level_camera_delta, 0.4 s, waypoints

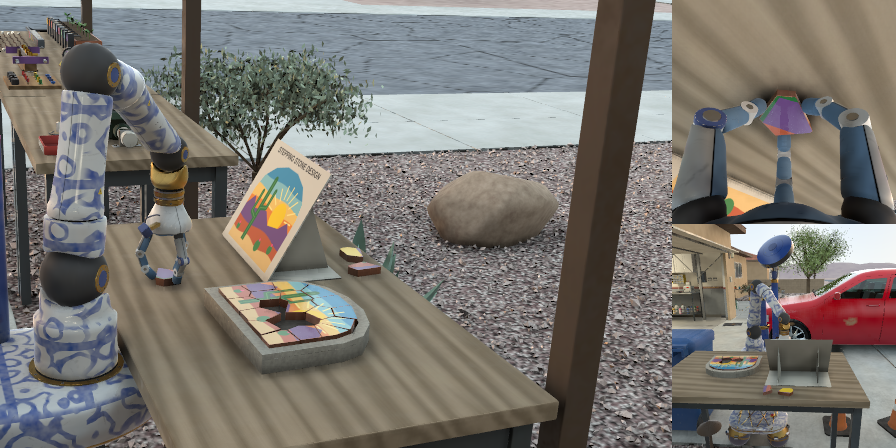R -301 690 1811, 0 100 0, -63 0 78, 47, tips 0 -31 147, 27 16 147, -28 16 147. Base. Camera 709, 2 30 95, 100 -6 0

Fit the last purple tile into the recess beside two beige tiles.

R500500500500500500482t500516494i480489491m521488491 B500500500
